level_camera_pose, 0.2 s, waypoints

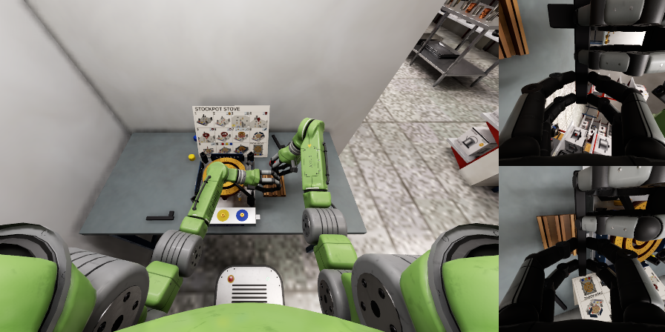R 126 652 429, -34 94 -2, -94 -34 0, 5, tips 18 -10 146, 18 11 146, -18 11 146, -18 -10 146. L 117 653 362, 94 34 1, 34 -94 1, 13, tips 18 14 146, 18 -15 146, -18 -15 146, -18 15 146. Base. Head 0 55. Camera 845, 0 82 57, 100 0 0
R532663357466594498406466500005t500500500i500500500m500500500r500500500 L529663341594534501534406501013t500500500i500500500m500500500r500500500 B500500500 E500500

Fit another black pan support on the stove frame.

R532663357466594498406466500000t500530481i500459469m500458469r500541469 L529663341594534501534406500017t500503499i500498499m500498499r500502499
